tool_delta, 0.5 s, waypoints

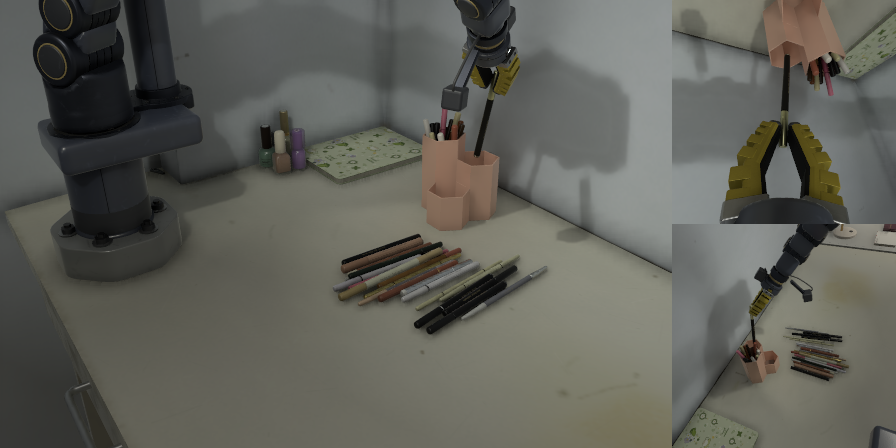R 186 290 914, 22 75 62, -80 -22 55, 5. Camera 501, -2 47 88, 100 4 0

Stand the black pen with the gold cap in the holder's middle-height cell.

R529489556500500500499
